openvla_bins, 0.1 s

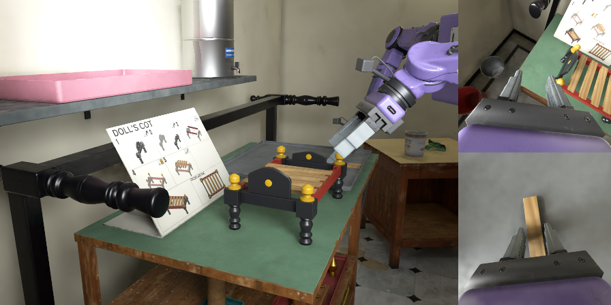R 408 30 1575, -53 72 45, 43 -23 87, 40. L 215 -14 765, -69 68 24, 9 -25 97, 50. Base. Camera 1204, -1 -97 -25

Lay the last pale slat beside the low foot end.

128 128 128 128 128 128 0 128 128 128 128 128 128 136 128 128 128
